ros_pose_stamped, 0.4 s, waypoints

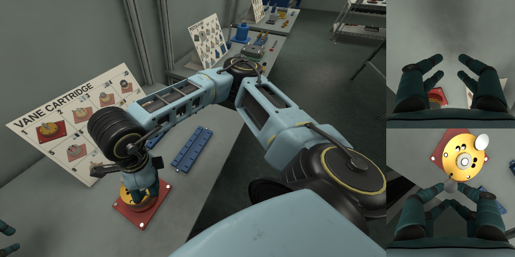R 304 -34 166, -1 0 -100, 91 -41 -1, 19, tips 18 -17 130, 19 18 131, -19 4 130, -19 -7 130. L 392 310 125, 0 0 -100, 98 20 0, 27, tips 19 22 131, 19 -22 131, -19 -22 131, -19 22 131. Base. Camera 116 -44 572, 53 -38 -76, -58 -81 0
right_pose: {position: {x: 0.3041, y: -0.0345, z: 0.1656}, orientation: {x: -0.840, y: -0.542, z: 0.003, w: 0.001}}
right_gripper: {position: 0.0190}
right_thumb: {thumb_x: 0.0183, thumb_y: -0.0173, thumb_z: 0.1305}
right_index: {index_x: 0.0186, index_y: 0.0179, index_z: 0.1312}
right_middle: {middle_x: -0.0186, middle_y: 0.0042, middle_z: 0.1303}
right_ring: {ring_x: -0.0186, ring_y: -0.0069, ring_z: 0.1302}
left_pose: {position: {x: 0.3917, y: 0.3099, z: 0.1252}, orientation: {x: 0.634, y: 0.773, z: 0.000, w: 0.000}}
left_gripper: {position: 0.0272}
left_thumb: {thumb_x: 0.0186, thumb_y: 0.0216, thumb_z: 0.1314}
left_index: {index_x: 0.0186, index_y: -0.0218, index_z: 0.1309}
left_middle: {middle_x: -0.0186, middle_y: -0.0216, middle_z: 0.1314}
left_ring: {ring_x: -0.0186, ring_y: 0.0220, ring_z: 0.1312}
base: {forward: 0.0000, left: 0.0000, turn_left: 0.000}

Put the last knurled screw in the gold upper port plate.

right_pose: {position: {x: 0.3102, y: -0.0328, z: 0.1663}, orientation: {x: -0.840, y: -0.542, z: -0.002, w: -0.001}}
right_gripper: {position: 0.0045}
right_thumb: {thumb_x: 0.0183, thumb_y: -0.0071, thumb_z: 0.1271}
right_index: {index_x: 0.0186, index_y: -0.0001, index_z: 0.1242}
right_middle: {middle_x: -0.0186, middle_y: -0.0092, middle_z: 0.1237}
right_ring: {ring_x: -0.0186, ring_y: 0.0065, ring_z: 0.1238}
left_pose: {position: {x: 0.3917, y: 0.3097, z: 0.1252}, orientation: {x: 0.634, y: 0.773, z: -0.001, w: 0.000}}
left_gripper: {position: 0.0273}
left_thumb: {thumb_x: 0.0186, thumb_y: 0.0217, thumb_z: 0.1314}
left_index: {index_x: 0.0186, index_y: -0.0220, index_z: 0.1313}
left_middle: {middle_x: -0.0186, middle_y: -0.0215, middle_z: 0.1314}
left_ring: {ring_x: -0.0186, ring_y: 0.0221, ring_z: 0.1312}
base: {forward: -0.0001, left: -0.0001, turn_left: 0.000}
